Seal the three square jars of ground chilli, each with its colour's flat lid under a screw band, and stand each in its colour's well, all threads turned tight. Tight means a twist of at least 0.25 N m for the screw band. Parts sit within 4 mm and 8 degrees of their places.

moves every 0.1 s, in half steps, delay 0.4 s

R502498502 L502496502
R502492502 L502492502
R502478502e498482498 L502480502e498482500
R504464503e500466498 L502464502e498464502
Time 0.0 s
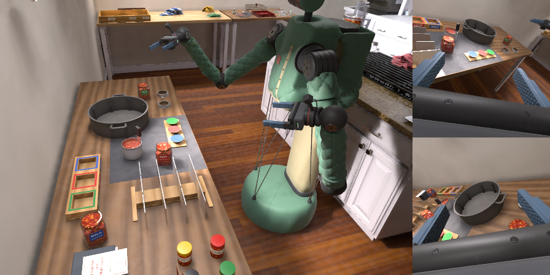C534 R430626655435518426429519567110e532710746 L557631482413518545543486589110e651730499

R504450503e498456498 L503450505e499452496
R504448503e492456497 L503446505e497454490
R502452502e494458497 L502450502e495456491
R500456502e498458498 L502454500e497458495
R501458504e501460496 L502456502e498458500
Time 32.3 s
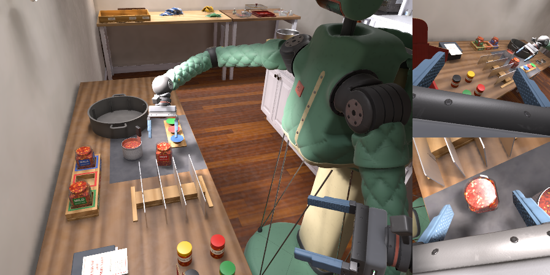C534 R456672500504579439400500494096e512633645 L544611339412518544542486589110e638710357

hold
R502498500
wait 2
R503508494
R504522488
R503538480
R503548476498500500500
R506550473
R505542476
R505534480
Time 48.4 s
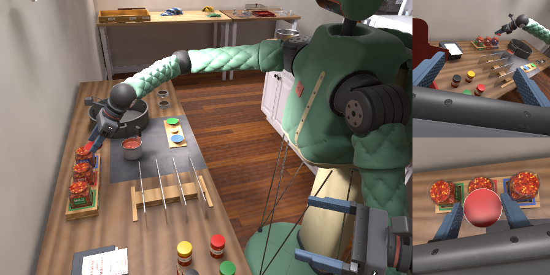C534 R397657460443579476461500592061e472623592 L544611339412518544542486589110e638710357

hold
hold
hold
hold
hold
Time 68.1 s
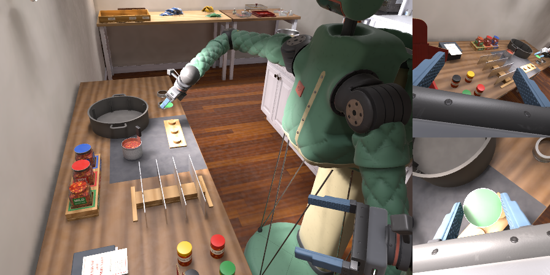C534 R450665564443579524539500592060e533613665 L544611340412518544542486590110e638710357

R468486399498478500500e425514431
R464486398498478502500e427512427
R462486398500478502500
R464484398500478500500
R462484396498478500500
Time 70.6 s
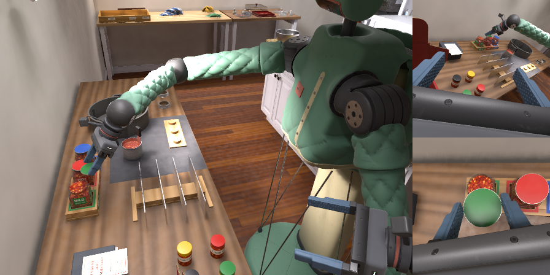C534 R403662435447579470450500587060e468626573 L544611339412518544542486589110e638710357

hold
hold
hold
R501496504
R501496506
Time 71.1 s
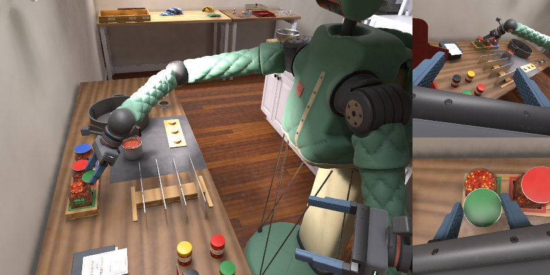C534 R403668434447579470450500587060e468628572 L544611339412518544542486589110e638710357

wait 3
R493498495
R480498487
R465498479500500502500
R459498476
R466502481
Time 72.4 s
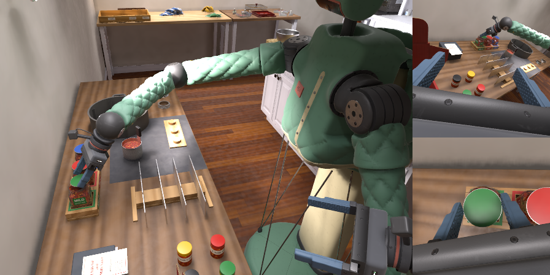C534 R394669429447579470450500587060e467628565 L544611339412518544542486589110e638710357

hold
hold
hold
R502480502
R502462502
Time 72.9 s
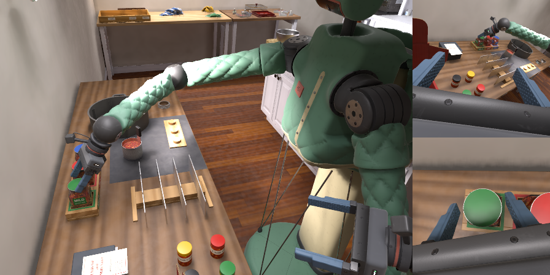C534 R392671428447579470450500587073e467630563 L544611339412518544542486589110e638710357

R503436505
R503416508
R507406521502496500500e491452509
R511408540506494499519
R515426567510490497500
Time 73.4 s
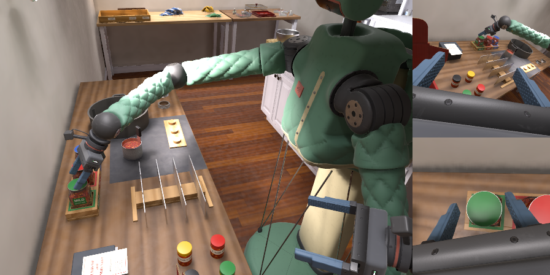C534 R392666428447579470450500587073e467628563 L544611339412518544542486589110e638710357

R522448588512486498500
R525476600512486498500
R527496609515484496500
R528510607515484494500
R526512605515484496500e526492578
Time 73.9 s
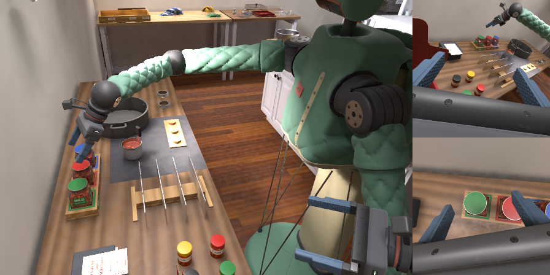C534 R395645439449581471445495583092e466615571 L544611339412518544542486589110e638710357

R528514607515482496500e531492583
R528512607513482496500e533494579
R528512607513482494500
R526512607513482494500
R526510607513484496500
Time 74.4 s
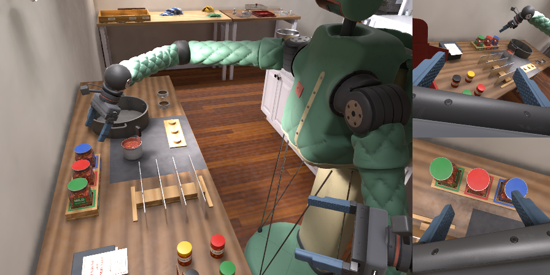C534 R402645467456586475433486573092e472611596 L544611339412518544542486589110e638710357

R526510607513484496500
R528512607513482494500
R528510605511482493500e547490567
R527510609511482493500e551486568
R526510605511482493500
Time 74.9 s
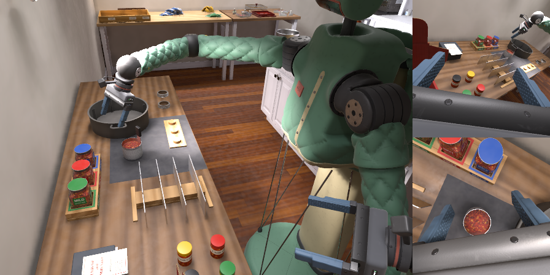C534 R409649497463591479421481558092e483609619 L544611339412518544542486589110e638710357

R526508605511482495500
R526510605511482493500
R528510607511480493500
R528512607511480493500
R528510607511482493500
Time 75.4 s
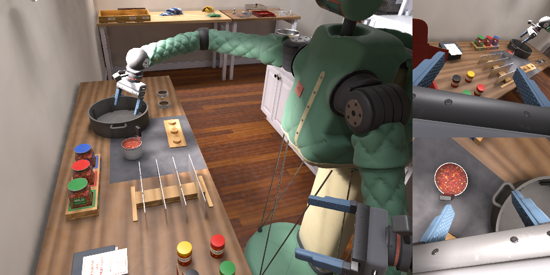C534 R416652525471594483411481542092e498607639 L544611339412518544542486589110e638710357

R528510607509482493500e556488544
R526508605509480493500
R526508603509480493500
R528510601509482493500
R528510605509482493500
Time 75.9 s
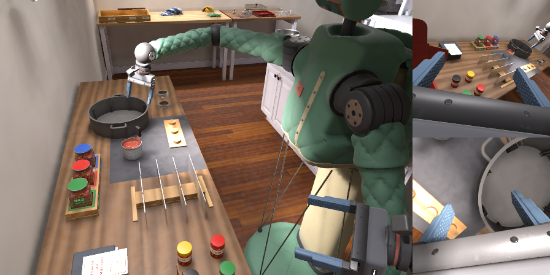C534 R424656557480597488404483521092e519604658 L544611340412518544542486589110e638710357

R526510603507482493500
R526510605507480491500
R528510603507480491500
R528510601507482493500
R527518599507482493500
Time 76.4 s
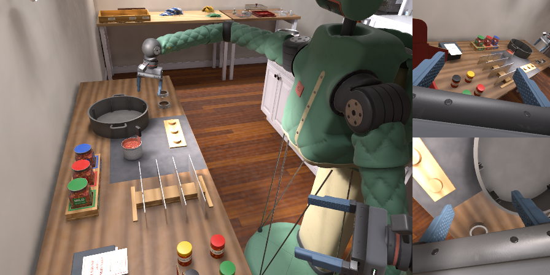C534 R430659583488599493401488503092e533602666 L544611340412518544542486589110e638710357

R524532592507482493500
R521548582505484493500
R516560559505488495500
R511568538
R507568519502496498500
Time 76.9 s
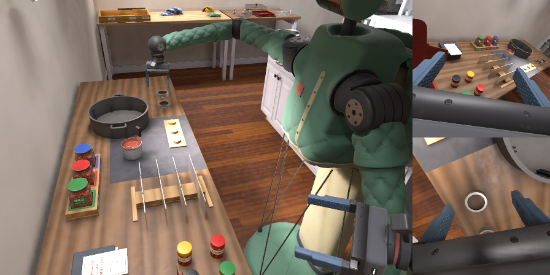C534 R437664612496600497401496485092e548601674 L544611340412518544542486590110e638710357

R505556507e486504496
R504538501
R502514498
R504502499
hold
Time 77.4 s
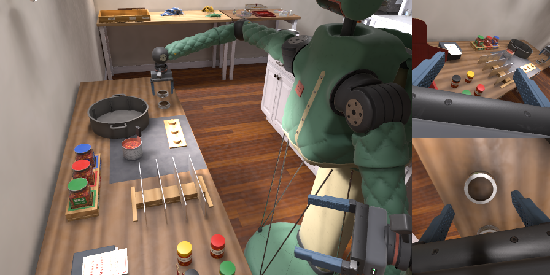C534 R440683624501600500403501476092e553602675 L544611340412518544542486590110e638710357

hold
hold
hold
R501496496
R501496494
hold
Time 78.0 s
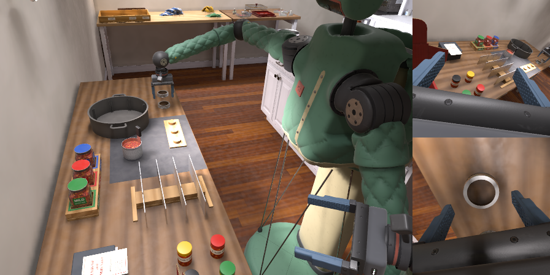C534 R440686624500600500403500476092e552602675 L544611340412518544542486589110e638710357

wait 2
R502506498
R504518499
R504528501
R502530502
R502530500
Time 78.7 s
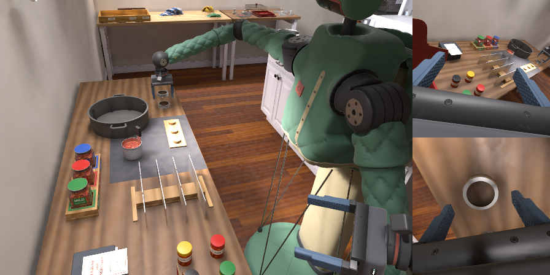C534 R440686624500600500403500476092e552602675 L544611340412518544542486589110e638710357

R504526499
R504520499
R502516498
R502508498
hold
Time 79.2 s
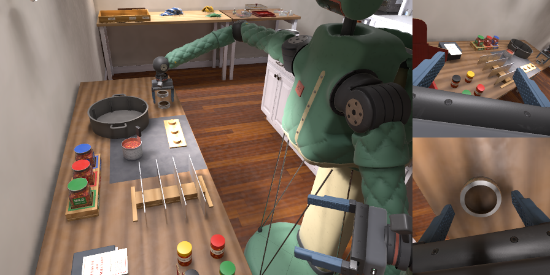C534 R440694624500600500403500476092e551604674 L544611340412518544542486589110e638710357

hold
R502496498500500502463
hold
hold
hold
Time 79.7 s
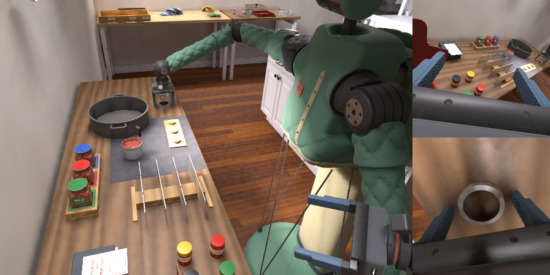C534 R441699624500600500403500476092e550605674 L544611340412518544542486589110e638710357

hold
hold
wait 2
R502482498
R502462498
R500436498
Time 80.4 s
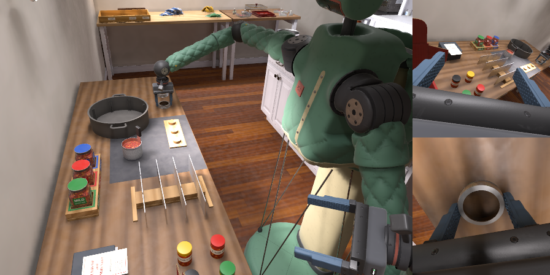C534 R441699624500600500403500476069e550604674 L544611340412518544542486589110e638710357

R501416494
R497402481500496500500
R493402465500490498500
R484416441500482498500
R476434422500476500500
R472458407500472500500e433502473
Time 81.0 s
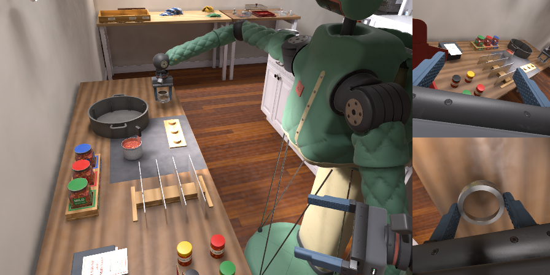C534 R440687624499600500403499476069e553602675 L544611340412518544542486589110e638710357

R471478401500470500500
R470486399500470500500
R472490397500468500500
R472492399500470502500
R472492397500470502500
